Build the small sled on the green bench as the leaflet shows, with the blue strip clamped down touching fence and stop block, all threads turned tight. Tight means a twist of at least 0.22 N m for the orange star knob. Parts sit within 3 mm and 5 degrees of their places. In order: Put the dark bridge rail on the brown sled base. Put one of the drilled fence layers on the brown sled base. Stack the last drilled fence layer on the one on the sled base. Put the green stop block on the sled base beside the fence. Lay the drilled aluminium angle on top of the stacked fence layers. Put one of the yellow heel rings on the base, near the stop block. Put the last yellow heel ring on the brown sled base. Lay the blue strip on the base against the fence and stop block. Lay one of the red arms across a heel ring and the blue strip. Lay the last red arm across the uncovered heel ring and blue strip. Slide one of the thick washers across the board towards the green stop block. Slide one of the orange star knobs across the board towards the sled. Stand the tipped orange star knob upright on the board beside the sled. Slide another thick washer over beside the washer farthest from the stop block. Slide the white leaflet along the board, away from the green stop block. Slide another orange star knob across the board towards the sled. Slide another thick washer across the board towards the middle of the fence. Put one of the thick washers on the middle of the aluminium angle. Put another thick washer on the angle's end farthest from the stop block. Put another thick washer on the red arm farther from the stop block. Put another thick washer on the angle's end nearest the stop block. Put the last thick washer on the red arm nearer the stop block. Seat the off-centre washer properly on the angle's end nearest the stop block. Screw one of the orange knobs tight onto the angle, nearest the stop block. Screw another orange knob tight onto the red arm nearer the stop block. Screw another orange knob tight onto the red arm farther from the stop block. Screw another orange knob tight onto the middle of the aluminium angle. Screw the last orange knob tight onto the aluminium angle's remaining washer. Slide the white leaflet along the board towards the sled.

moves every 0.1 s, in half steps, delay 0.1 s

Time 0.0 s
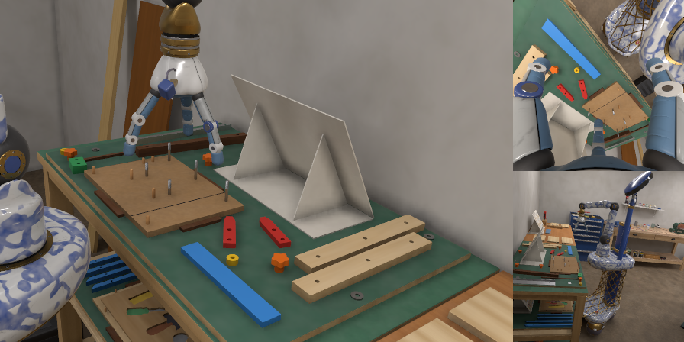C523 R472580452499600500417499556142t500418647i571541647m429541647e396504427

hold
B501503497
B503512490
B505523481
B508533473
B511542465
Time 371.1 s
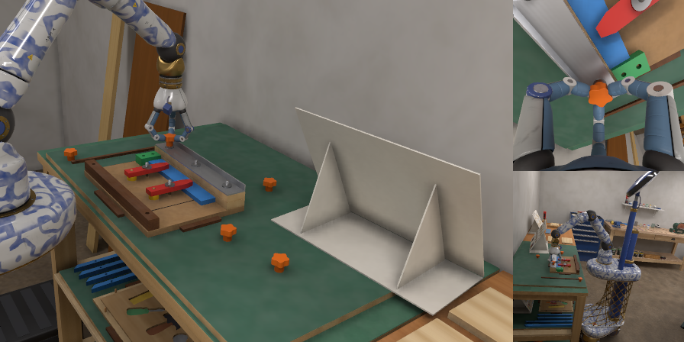C523 R449628584500600500410499544029t500478631i520511631m481511631e408522527

R498498501501614502500
R498500501500614500500
R498500501500612500500
R499498503501614502500e473506520
R499498503503614501500
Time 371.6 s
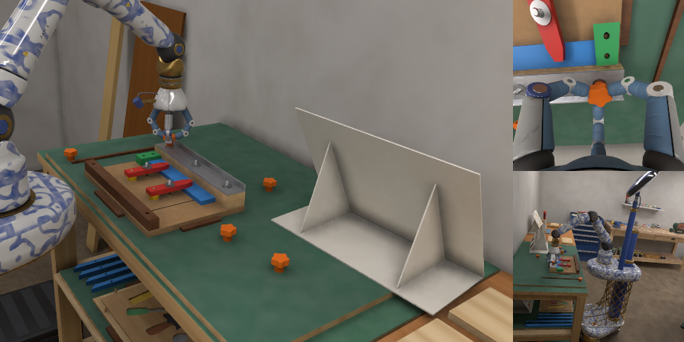C523 R449628583500600500505500600029t500478631i520510631m481511632e402523531

R499500503502614499500
R499500503500614500500
R501500504500614500500
R501498504502614499500
R501498504502614499500e472512523
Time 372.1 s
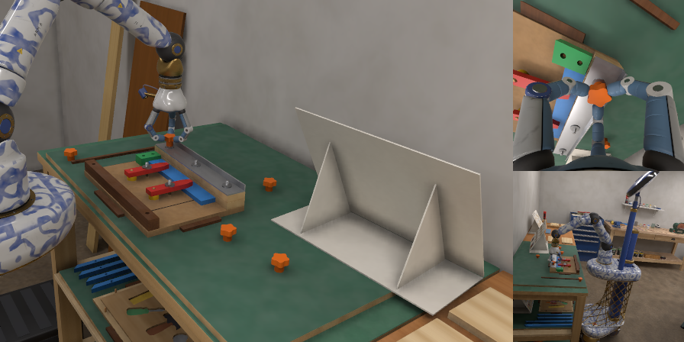C523 R449628583500600500590500544029t500477631i520510631m481510632e396525537

R501500502502614499500
R501500504500614500500
R503500503500614500500
R503498503500614500500
R503498501502614499500
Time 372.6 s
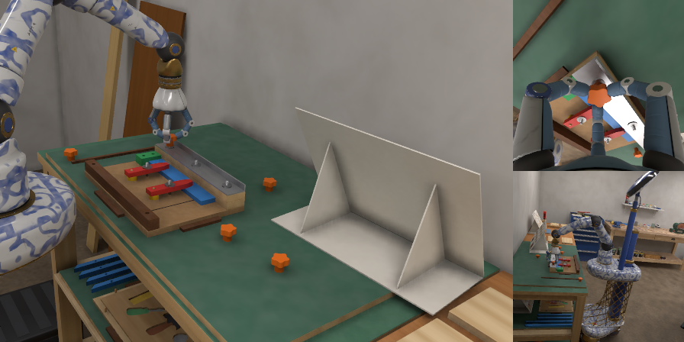C523 R449628584499600500582500443029t500478631i519511631m480510632e389528542

R503500501501614497500e473520525
R503500501499614498500
R504498501500614500500t500507496i492496495m511495493
R504498499500614500500
R504498499500606500500e479528525
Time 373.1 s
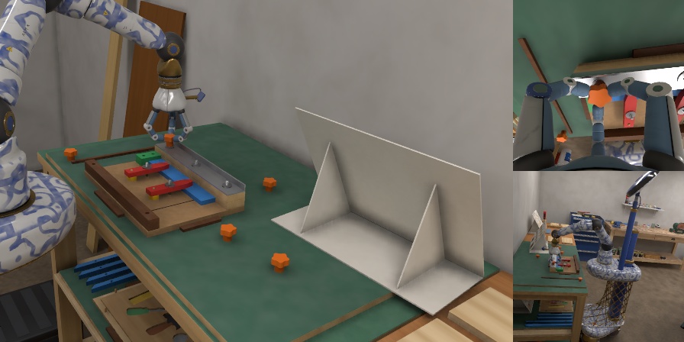C523 R449628584500600500491500400028t500478631i519511631m480511632e383533548

R504498499500566500500
R503498497500524500500
hold
hold
R503498497497494499500t500503498i496498498m506497497
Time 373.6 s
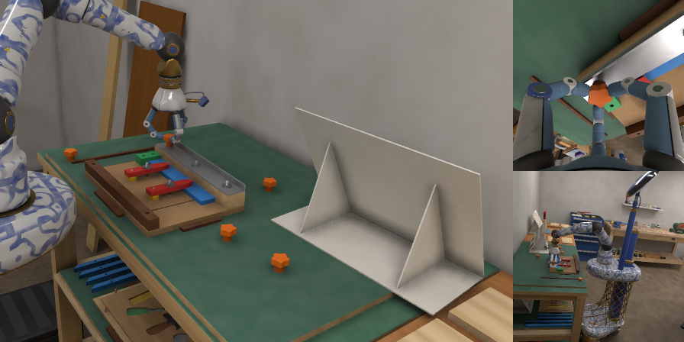C523 R449628584499600500452500412028t500479631i520511631m481511632e380537551

R503498497498490501500t500499500i499500500m501500500
R503498497500488500500i501500500m500501500
R501498497500486500500t500498500i502500500m499501500
R501500497500484500500t500498500i502501500m499501500
R501500497500478500500t500497500i503501500m498502499
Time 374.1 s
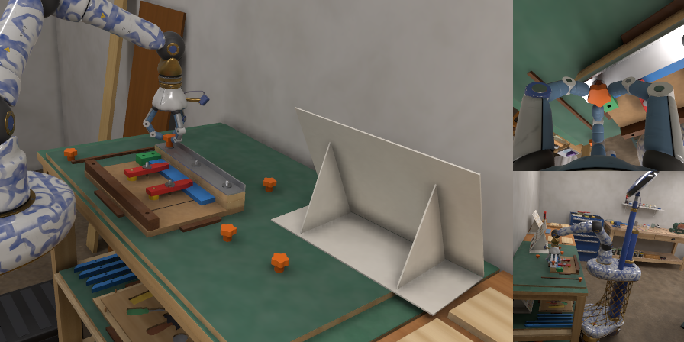C523 R449627584500600500460500408032t500477631i521512632m478512633e380536551

R499500498500460500500t500495500i504502500m496503499
R499500498500440500500t500495501i503502500m496503499
R500500500500416500500m498502500
R500498500500396500500i501501501
R500498500500388500500
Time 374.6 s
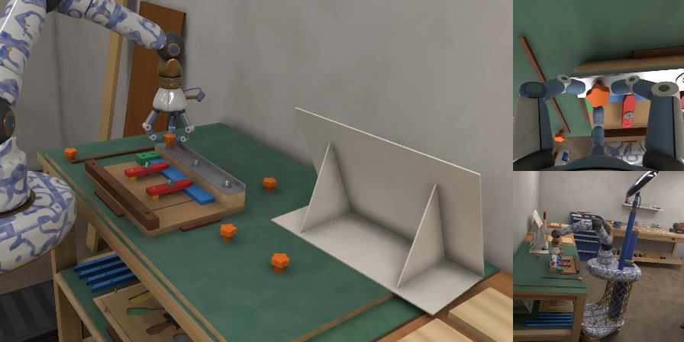C523 R449628584500600500514500401042t500471632i525514632m474515632e383533548

R500498500500386500500e518484480
R500500500499388498500
R500500500499388498500
R500498500500386500500
R500498500498386501500
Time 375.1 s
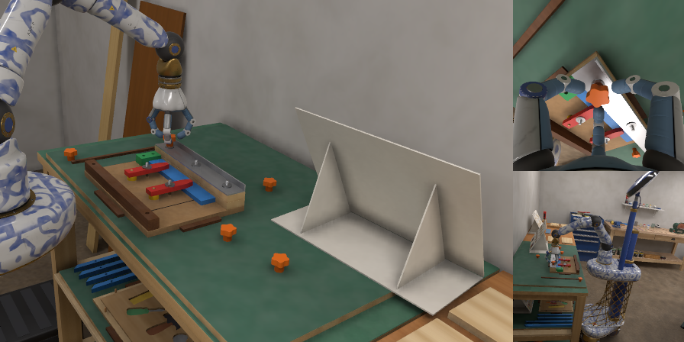C523 R449628584500600500593500463043t500471632i525514633m474515632e389528542

R500498500498388501500
R500500500500388500500
R500500500500388500500
R500500500500388500500e520492484
R500498500500386500500
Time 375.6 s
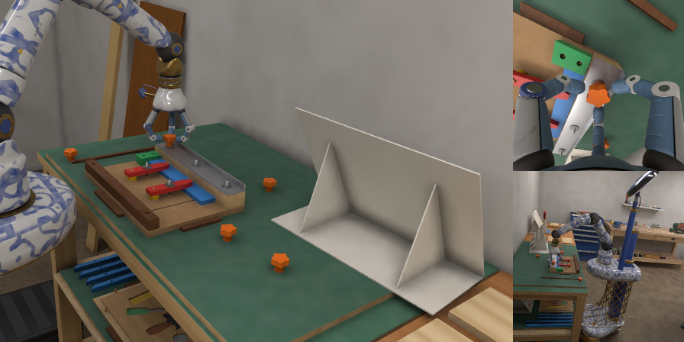C523 R449628584500600500578500562043t500471632i525514633m474515632e396525536

R500500500500386500500
R500500500498388501500
R500500500497388499500
R500500500499388498500
R500498500500386500500
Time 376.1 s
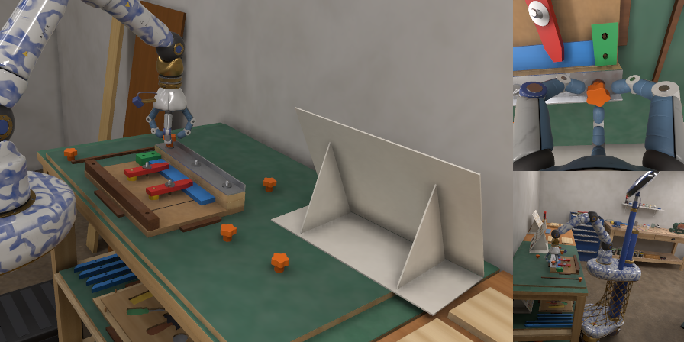C523 R449628584500600500484500599043t500471632i525514633m474515632e402523532

R500498500500386500500e519498487
R500500500500388500500
R499500498500388500500
R500500500500388500500
R500500500499386498500
